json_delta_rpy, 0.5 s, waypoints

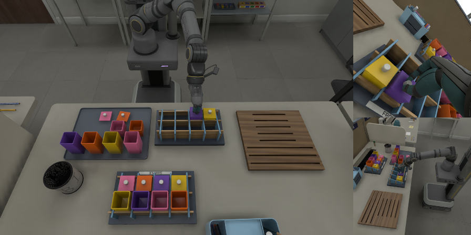R 578 263 93, 1 1 -100, 100 -6 1, 3, tips 13 27 104, 13 48 105, 6 38 53. Base. Camera 1009 188 694, -55 -1 -83, 0 100 -1

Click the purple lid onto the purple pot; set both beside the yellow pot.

{"arm": {"position": {"x": 0.3, "y": 0.2, "z": -7.9}, "grip": 0.00, "thumb": {"thumb_x": 1.4, "thumb_y": 13.1, "thumb_z": -4.1}, "index": {"index_x": 2.0, "index_y": -11.9, "index_z": -4.6}, "middle": {"middle_x": 0.0, "middle_y": -0.5, "middle_z": 0.5}}}
